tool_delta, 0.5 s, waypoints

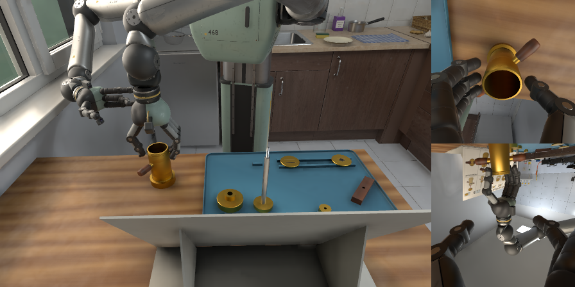R -313 339 714, 76 0 -65, 65 0 76, 86, tips 0 -53 145, 23 102 129, 0 51 146, -23 102 129. L -165 398 583, -1 100 1, -100 -1 -9, 63, tips 0 41 145, 23 -39 146, 0 -40 147, -23 -39 146. Base. Camera 505, -2 55 84, 100 3 0

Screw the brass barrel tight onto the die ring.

R500500500t500499500i500499500m500500500r500499500 L500500500500500375499t500499500i500500500r500500500 B500500500
